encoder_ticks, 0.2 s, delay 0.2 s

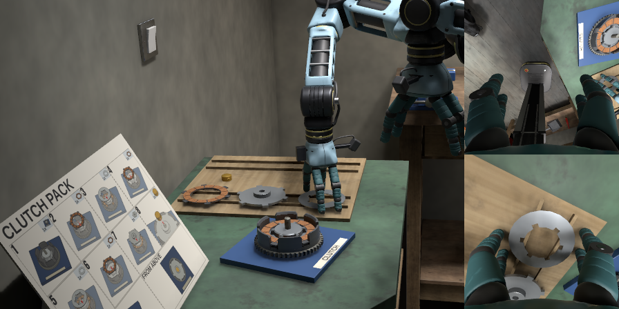R joints 32 106 -65 131 -101 57 159, 282 -399 25, 0 0 -100, 60 80 0, 112, tips 18 -65 131, 19 65 131, -19 65 131, -19 -65 131. L joints 99 2 -81 84 -82 100 -6, 405 -77 250, 0 0 -100, 0 -100 0, 112, tips 19 66 131, 19 -66 131, -19 -66 131, -19 66 131. Torso joints 738. Base. Camera 1408 483 628, -66 -68 -33, -70 71 -8
2411,3260,1308,3544,899,2696,3856,112,18,-65,131,19,65,131,-19,65,131,-19,-65,131,3176,2073,1125,3007,1119,3186,1974,112,19,66,131,19,-66,131,-19,-66,131,-19,66,131,738,0,0,2048

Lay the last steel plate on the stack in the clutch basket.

2407,3253,1304,3538,891,2691,3858,90,18,-53,132,19,49,133,-19,52,133,-19,-50,133,3176,2072,1125,3005,1119,3186,1973,112,19,66,131,19,-66,131,-19,-66,131,-19,66,131,738,0,0,2048
